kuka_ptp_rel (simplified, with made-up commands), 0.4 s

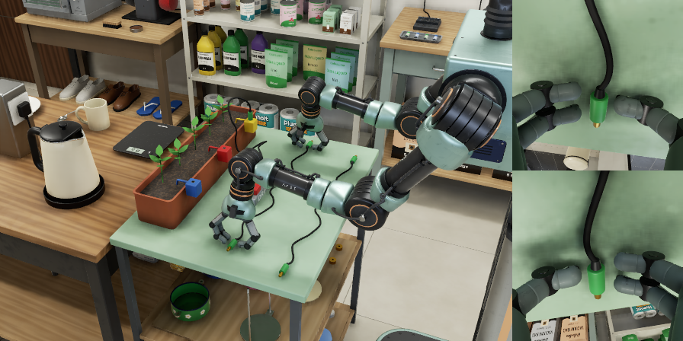R joints 23 5 77 -6 -94 -1, 566 -319 823, 10 -19 -98, 99 -2 11, 27, tips 0 -23 130, 12 22 130, -12 22 130. L joints 26 -8 72 -18 -92 1, 581 220 823, 11 19 -98, -99 1 -11, 27, tips 0 23 130, 12 -22 131, -12 -22 130. Torso joints 761. Base. Camera 32 1254 1827, 35 -76 -55, -91 -41 -2

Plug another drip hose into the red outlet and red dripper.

R: PTP_REL {A1 0.36, A2 0.04, A3 -1.48, A4 0.04, A5 0.99, A6 0.06}
R: GRIP(14.6)
R: SET_index({index_x 0.0, index_y -5.0, index_z 0.0})
R: SET_middle({middle_x 0.0, middle_y -5.0, middle_z 0.0})
L: PTP_REL {A1 0.33, A2 0.05, A3 -1.30, A4 0.07, A5 0.80, A6 0.30}
L: GRIP(14.5)
L: SET_index({index_x 0.0, index_y 5.1, index_z 0.0})
L: SET_middle({middle_x 0.0, middle_y 5.0, middle_z 0.0})
